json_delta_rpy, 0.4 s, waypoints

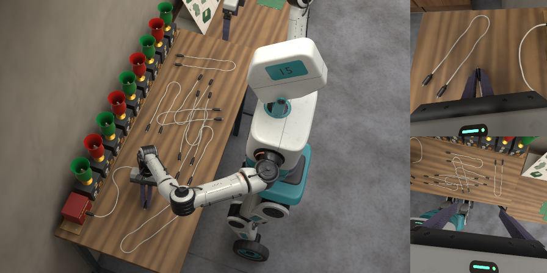R 335 -286 485, 0 0 -100, 0 -100 0, 128. L 487 363 16, -6 46 -88, 99 13 0, 13. Base. Camera 103 968 1804, 12 -48 -87, -96 -29 3

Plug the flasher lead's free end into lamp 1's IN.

{"left": {"position": {"x": 25.3, "y": -19.6, "z": 78.8}, "rotation": {"roll": -0.5, "pitch": -0.1, "yaw": -26.8}, "grip": 0.00}}
